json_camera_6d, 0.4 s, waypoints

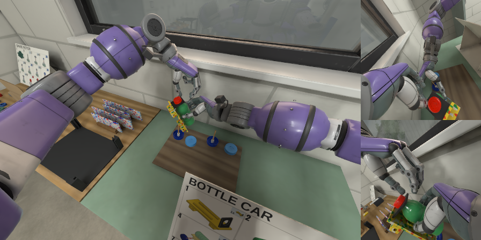R 19 -40 544, -86 29 42, 11 -69 71, 44, tips 11 15 124, 21 73 125, 4 75 125, -12 76 121. L 22 -99 497, 1 74 68, -100 -3 6, 27, tips 13 -24 125, 24 -65 125, 7 -66 125, -10 -40 66. Base. Camera 566, 0 -71 -71
{"right": {"position": [0.019, -0.040, 0.544], "rotation": [-0.497, -0.659, -0.565, 0.111, -0.694, 0.711], "gripper": 0.044, "thumb": [0.011, 0.015, 0.124], "index": [0.021, 0.073, 0.125], "middle": [0.004, 0.075, 0.125], "ring": [-0.012, 0.076, 0.121]}, "left": {"position": [0.022, -0.099, 0.497], "rotation": [-0.061, 0.677, -0.733, -0.998, -0.031, 0.055], "gripper": 0.027, "thumb": [0.013, -0.024, 0.125], "index": [0.024, -0.065, 0.125], "middle": [0.007, -0.066, 0.125], "ring": [-0.010, -0.040, 0.066]}, "base": [0.000, 0.000, 0.000]}

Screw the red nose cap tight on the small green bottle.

{"right": {"position": [0.022, -0.042, 0.545], "rotation": [-0.489, -0.671, -0.557, 0.123, -0.685, 0.718], "gripper": 0.028, "thumb": [0.023, 0.055, 0.111], "index": [0.020, 0.058, 0.122], "middle": [0.004, 0.064, 0.122], "ring": [-0.012, 0.070, 0.120]}, "left": {"position": [0.021, -0.099, 0.494], "rotation": [-0.072, 0.672, -0.737, -0.997, -0.040, 0.061], "gripper": 0.056, "thumb": [0.021, -0.006, 0.124], "index": [0.024, -0.077, 0.125], "middle": [0.007, -0.076, 0.125], "ring": [-0.010, -0.040, 0.066]}, "base": [0.000, 0.000, 0.000]}
